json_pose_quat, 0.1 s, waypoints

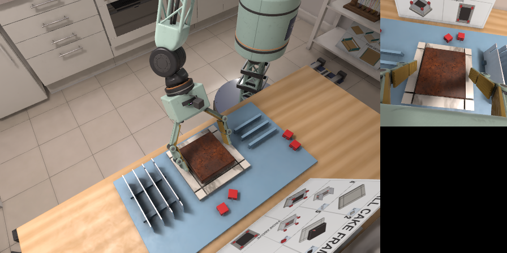R 89 -870 50, 50 -27 -82, -47 -88 0, 162. Base. Camera 273 -1250 793, -32 50 -81, 88 48 -5
{"arm": {"position": [0.089, -0.870, 0.050], "rotation": [0.072, 0.926, -0.232, 0.289], "gripper": 0.162}, "base": [0.000, 0.000, 0.000]}

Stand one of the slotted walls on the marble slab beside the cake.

{"arm": {"position": [0.089, -0.870, 0.065], "rotation": [0.070, 0.926, -0.229, 0.291]}}
